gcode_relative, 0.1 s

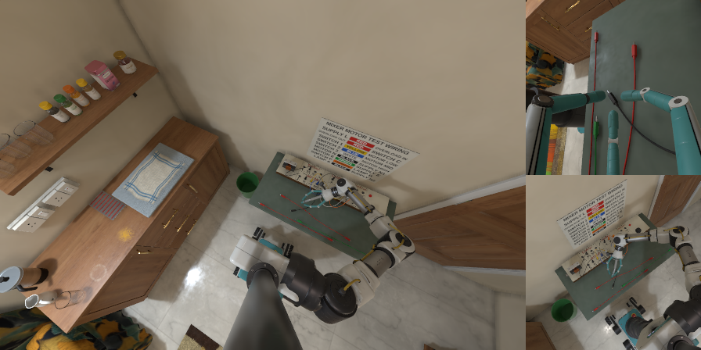R 443 -67 856, -42 61 -67, 56 -40 -72, 26, tips 0 -19 199, 16 10 199, -17 10 199. Base. Camera 31 20 1992, 37 20 -91, 46 -89 -1

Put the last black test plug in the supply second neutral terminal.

G91 G1 X-9.3 Y4.1 Z-12.4 A-0.3 B2.8 C-1.6 S26.0
